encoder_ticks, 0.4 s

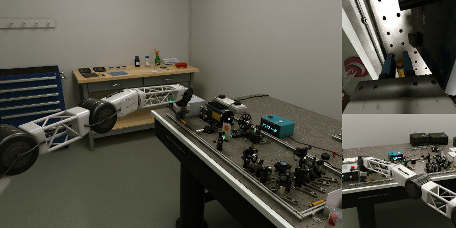R joints -72 53 27 18 11 77 -65, 367 1205 17, -14 15 -98, 71 71 0, 20. Camera 844 -253 618, -32 88 -35, 94 35 0
1225,2647,2357,2254,2171,2920,1314,20

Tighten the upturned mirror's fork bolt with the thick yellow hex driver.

1228,2628,2360,2246,2186,2928,1322,17
